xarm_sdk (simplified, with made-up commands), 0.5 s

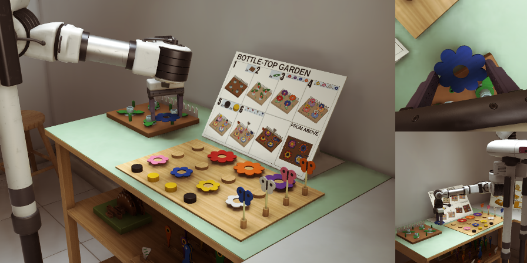R 744 -5 76, 0 -1 -100, -83 55 -1, 78. Base. Camera -360 -993 601, 73 57 -37, 61 -79 0
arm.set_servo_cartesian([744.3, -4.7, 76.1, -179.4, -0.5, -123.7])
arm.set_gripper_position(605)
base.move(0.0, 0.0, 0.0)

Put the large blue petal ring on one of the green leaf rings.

arm.set_servo_cartesian([762.0, 87.6, 72.0, -179.3, 0.0, -124.1])
arm.set_gripper_position(536)
base.move(-0.1, -0.1, 0.0)
